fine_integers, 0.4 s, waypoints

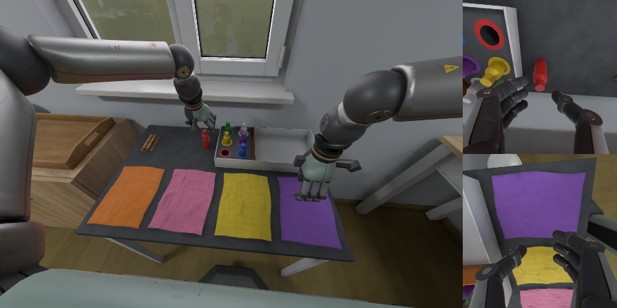R 403 -190 141, 0 0 -100, -100 1 0, 43, tips 0 -31 145, 23 29 147, 0 30 147, -23 29 147. L 665 175 136, 34 0 -94, 1 100 0, 39, tips 0 29 145, 23 -27 147, 0 -28 147, -23 -27 147. Base. Head 5 48. Camera 133 7 571, 66 6 -75, 9 -100 0
40306,-19033,14085,22112,-22250,24,4335,0,-3112,14504,2303,2947,14655,0,2993,14698,-2303,2949,14655,66455,17482,13605,116,27984,-33,3887,0,2900,14542,2303,-2743,14656,0,-2757,14671,-2303,-2740,14654,0,0,0,857,8381

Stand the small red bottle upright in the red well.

40319,-19014,14084,22110,-22246,32,4355,0,-3069,14505,2303,2969,14654,0,3017,14697,-2303,2971,14654,66463,17275,13623,131,27958,-26,3913,0,2852,14572,2303,-2762,14654,0,-2777,14668,-2303,-2760,14652,-1,1,1,854,8381
